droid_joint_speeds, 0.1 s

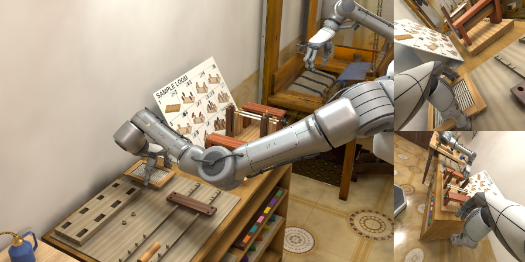R joints 50 54 -25 96 98 -88 -40, 648 -268 1003, -1 0 -100, 12 99 0, 43, tips 14 21 134, 25 80 136, 7 80 135, -11 43 71. L joints 37 46 -9 59 80 -85 -72, 669 483 783, 0 1 -100, -39 92 1, 100, tips 9 9 133, 25 -108 135, 7 -106 135, -11 -44 71. Torso joints 708. Base. Camera -424 1069 1678, 71 -49 -51, -58 -82 -2

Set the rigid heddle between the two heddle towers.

[0.00, 0.00, 0.00, 0.00, 0.00, 0.00, 0.00, 0.58, 0.000, 0.000, 0.000, 0.000, 0.000, 0.000, 0.000, 0.000, 0.000, 0.000, 0.000, 0.000, 0.00, 0.00, 0.00, 0.00, 0.00, 0.00, 0.00, 0.21, 0.000, -0.069, 0.000, -0.001, 0.033, 0.001, 0.004, 0.041, 0.000, 0.000, 0.000, -0.031, 0.000, 0.000, 0.000, 0.00]
